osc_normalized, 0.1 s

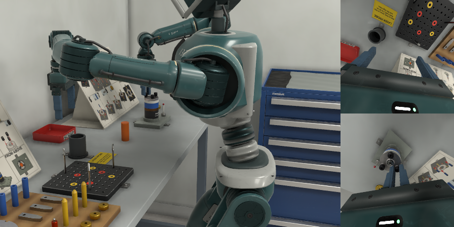R 310 -458 133, 0 0 -100, 76 65 0, 13. L 483 21 188, 0 0 -100, 0 100 0, 110. Base. Camera 28 1324 570, 10 -95 -28, -99 -10 1

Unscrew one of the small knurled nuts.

[0.003, -0.005, 0.000, 0.001, 0.000, 0.326, 1.00, 0.000, 0.000, 0.000, 0.000, 0.000, 0.000, -1.00, 0.000, 0.000, 0.000]
